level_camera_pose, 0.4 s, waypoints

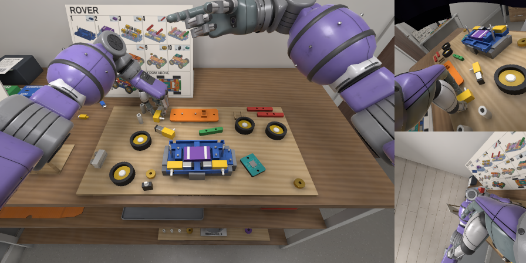R -13 112 364, -67 -20 -72, -73 36 58, 52, tips 15 1 124, 15 92 125, 7 44 75, -10 41 66. L -131 421 436, 0 100 0, -99 0 17, 6, tips 15 -32 125, 15 -64 126, 6 -43 74, -10 -41 66. Base. Head 0 50. Camera 1255, 0 77 64, 100 0 0
R497528341433480428427536558052t500500500i500500500m500500500r500500500 L467605359500600500401500517006t500500500i500500500m500500500r500500500 B500500500 E500500

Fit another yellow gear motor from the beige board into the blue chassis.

R497528341433480428427536558051i500499500r500500499 L467599358499600505402498521000t503472488i505527488m500500496r500500496
